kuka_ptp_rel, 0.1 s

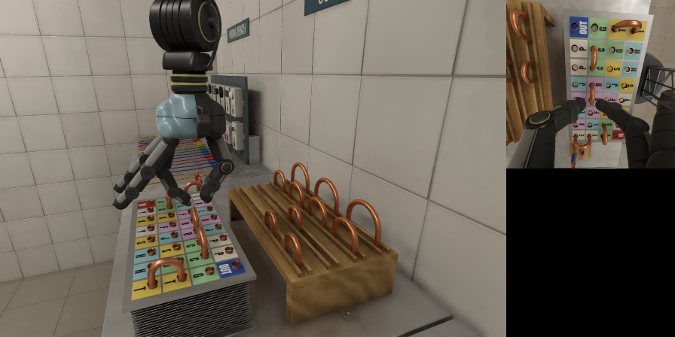R joints 24 64 10 113 -65 12 -134, 568 -137 174, -4 -1 -100, -100 1 4, 16, tips 0 -21 176, 30 121 161, 0 19 178, -30 125 157. Torso joints 932. Camera 512 -628 382, 31 89 -32, 94 -33 -2

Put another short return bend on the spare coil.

PTP_REL {A1 1.78, A2 0.61, A3 2.84, A4 -2.77, A5 2.74, A6 4.20, A7 -3.77}
GRIP(16.4)
SET_index({index_x 0.0, index_y -0.5, index_z 1.2})
SET_torso({t1 -2.8})
